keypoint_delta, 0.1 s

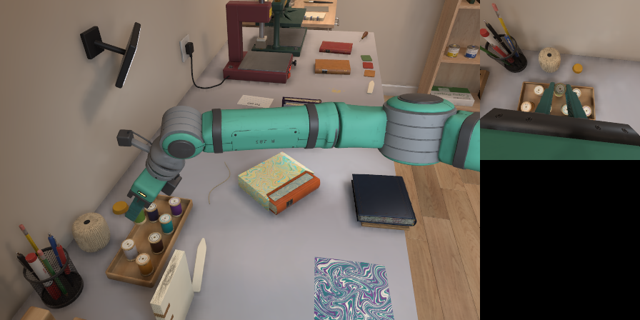R -254 559 541, -52 84 16, 30 0 95, 28. Camera 658, -2 62 78, 100 4 0

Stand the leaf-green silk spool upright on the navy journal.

R500500497502499508497499492
